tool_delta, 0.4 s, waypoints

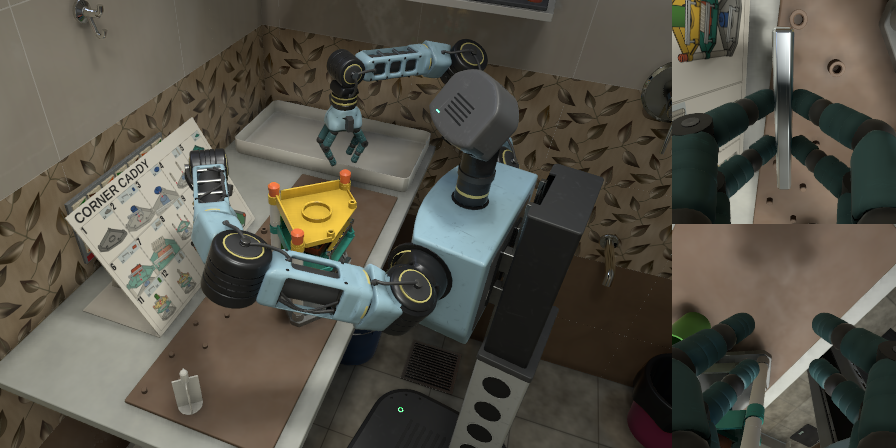R 41 695 1134, 0 100 0, 95 0 31, 37, tips 19 -27 131, 19 26 131, -19 26 131, -19 -27 131. L -223 796 882, -1 100 0, 98 1 -21, 6, tips 19 11 130, 19 -11 130, -19 -11 130, -19 11 130. Base. Camera 904, 3 63 78, 100 -4 0

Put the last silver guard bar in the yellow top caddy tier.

R495492496500500498501t500500500i500500500m500499500r500501500 L509552331500500505494t500487494i500521489m500520490r500481490 B500500500
